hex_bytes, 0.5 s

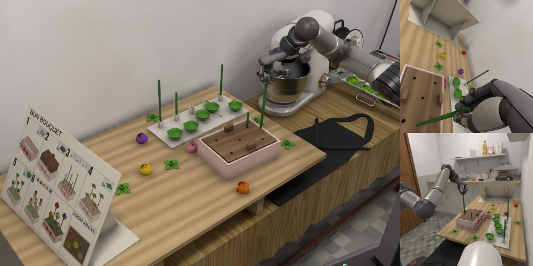R 228 773 1326, 0 100 0, -100 0 8, 0, tips 12 33 104, 20 46 105, 5 44 105, -8 35 51. Base. Camera 1167, 1 59 80, 100 -2 0

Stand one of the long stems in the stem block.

8AF7E88197FD7F97CDFFF800800800800800800800800800800800800800800800
